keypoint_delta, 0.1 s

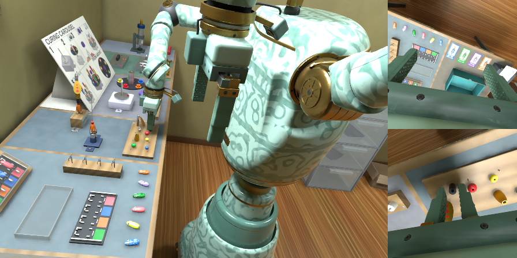R -72 544 853, 0 100 -1, -7 -1 -100, 21. L 51 196 367, 0 100 0, 18 0 -98, 110. Base. Camera 578, 9 53 84, 99 -16 0

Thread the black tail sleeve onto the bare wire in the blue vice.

R500500499498501481501501523 L500500500 B500500500
